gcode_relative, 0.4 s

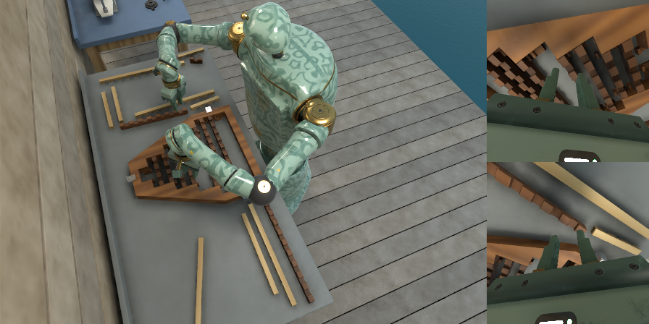R 416 -220 76, 0 1 -100, -82 -57 -1, 30. L 516 100 85, 0 1 -100, 56 -83 -1, 30. Base. Camera 653 669 1080, -28 -44 -86, -85 52 1

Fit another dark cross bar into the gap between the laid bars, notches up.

T1 G91 G1 X-30.2 Y-86.7 Z0.3 A-0.3 B-0.1 C16.1 S30.4
T2 G91 G1 X31.9 Y-84.2 Z-6.1 A0.0 B0.1 C-13.8 S30.4
